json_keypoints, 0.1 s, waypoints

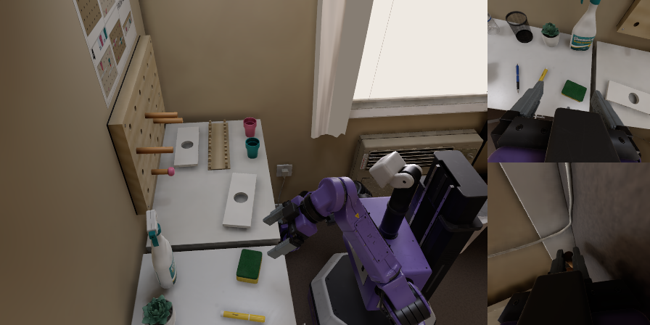R 328 -588 38, 22 -95 -24, 4 25 -97, 18. L 491 185 953, 71 0 -71, 0 -100 0, 94. Base. Camera 586 750 1723, -4 -74 -67, -100 6 -2
{"right": {"points": [301.5, -474.7, 66.7, 327.3, -592.9, 56.6, 329.0, -583.4, 20.2]}, "left": {"points": [405.6, 185.4, 1037.4, 490.5, 128.3, 952.7, 490.7, 242.3, 952.8]}, "base": [0.0, 0.0, 0.000]}

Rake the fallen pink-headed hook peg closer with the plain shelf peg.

{"right": {"points": [300.5, -475.5, 66.9, 327.8, -591.2, 47.7, 328.4, -586.1, 28.4]}, "left": {"points": [406.0, 185.2, 1037.7, 490.7, 128.3, 952.6, 490.9, 242.3, 953.0]}}
